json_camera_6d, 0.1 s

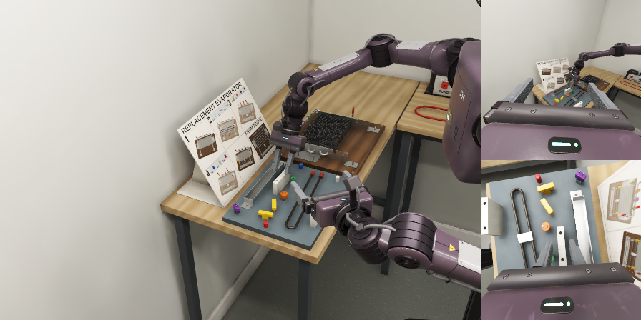R 136 29 1647, -20 96 18, -85 -26 46, 32. L 173 48 1064, -29 -46 84, 96 -19 23, 110. Base. Camera 1045, -5 -83 -56
{"right": {"position": [0.136, 0.029, 1.647], "rotation": [-0.492, 0.065, -0.868, -0.848, -0.263, 0.460], "gripper": 0.032}, "left": {"position": [0.173, 0.048, 1.064], "rotation": [-0.050, -0.866, -0.497, 0.956, -0.186, 0.228], "gripper": 0.110}, "base": [0.000, 0.000, 0.000]}

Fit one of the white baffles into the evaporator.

{"right": {"position": [0.137, 0.043, 1.657], "rotation": [-0.492, 0.066, -0.868, -0.848, -0.262, 0.461], "gripper": 0.032}, "left": {"position": [0.172, 0.048, 1.064], "rotation": [-0.049, -0.867, -0.497, 0.956, -0.185, 0.229], "gripper": 0.110}, "base": [0.000, 0.000, 0.000]}
